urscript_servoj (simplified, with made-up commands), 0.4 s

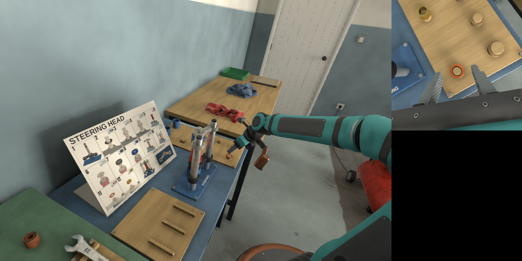R joints 19 -13 129 20 39 142, 571 -130 66, 49 6 -87, 11 -99 0, 56. Camera 124 575 642, 61 -59 -52, -64 -76 11
servoj([0.3395, -0.2260, 2.2457, 0.3457, 0.6830, 2.4721])
rq_move(124)

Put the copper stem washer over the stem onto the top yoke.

servoj([0.3259, -0.1941, 2.2795, 0.3674, 0.6173, 2.4531])
